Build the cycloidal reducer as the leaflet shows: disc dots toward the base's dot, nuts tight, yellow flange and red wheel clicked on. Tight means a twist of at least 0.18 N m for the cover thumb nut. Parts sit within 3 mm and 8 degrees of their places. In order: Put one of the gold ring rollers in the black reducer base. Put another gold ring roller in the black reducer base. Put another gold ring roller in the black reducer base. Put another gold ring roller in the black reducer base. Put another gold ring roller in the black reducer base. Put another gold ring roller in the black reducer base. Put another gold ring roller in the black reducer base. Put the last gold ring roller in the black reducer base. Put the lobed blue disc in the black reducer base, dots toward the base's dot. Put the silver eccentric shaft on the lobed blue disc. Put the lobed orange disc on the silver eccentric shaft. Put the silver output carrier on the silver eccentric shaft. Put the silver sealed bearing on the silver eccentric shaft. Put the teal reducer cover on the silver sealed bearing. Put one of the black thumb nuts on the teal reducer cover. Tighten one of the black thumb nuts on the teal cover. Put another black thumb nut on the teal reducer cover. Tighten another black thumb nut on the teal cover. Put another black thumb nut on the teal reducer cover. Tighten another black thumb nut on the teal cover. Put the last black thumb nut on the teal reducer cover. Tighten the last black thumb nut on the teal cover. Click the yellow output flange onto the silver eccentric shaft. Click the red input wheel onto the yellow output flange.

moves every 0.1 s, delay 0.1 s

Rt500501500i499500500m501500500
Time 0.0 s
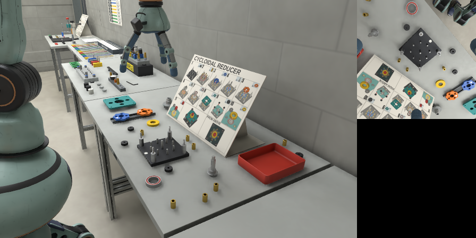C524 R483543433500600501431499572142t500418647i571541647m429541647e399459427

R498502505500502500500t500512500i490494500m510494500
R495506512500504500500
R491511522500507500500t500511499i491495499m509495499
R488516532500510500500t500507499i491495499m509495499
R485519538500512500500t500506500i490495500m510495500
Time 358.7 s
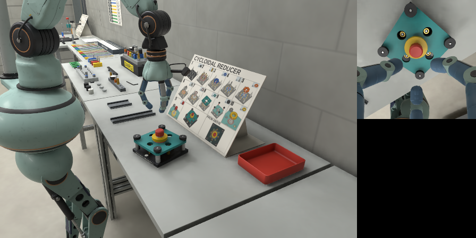C524 R484581455501600499437500422042t500471646i525515646m475515646e426458481

hold
hold
hold
hold
hold
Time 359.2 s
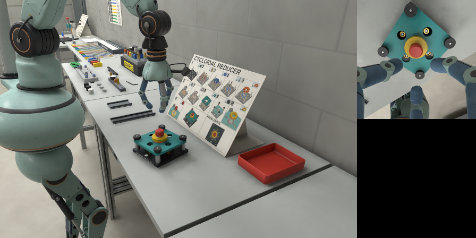C524 R484580455501600499437500422042t500471646i525515646m475515646e426458481

hold
hold
hold
hold
hold
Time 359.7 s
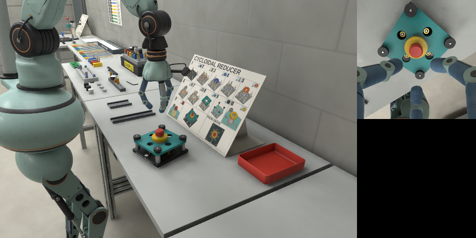C524 R484580455501600499437500422042t500471646i525515646m475515646e426458481

done
